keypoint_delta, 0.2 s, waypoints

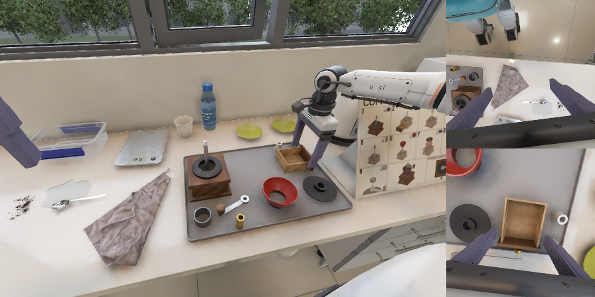R 286 416 473, 1 100 0, -18 0 98, 106. L -291 136 125, 0 100 0, -91 0 -41, 128. Base. Camera 467, 0 64 77, 100 0 0

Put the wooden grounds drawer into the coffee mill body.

R500510500500500500500500500 L500500500 B500500500
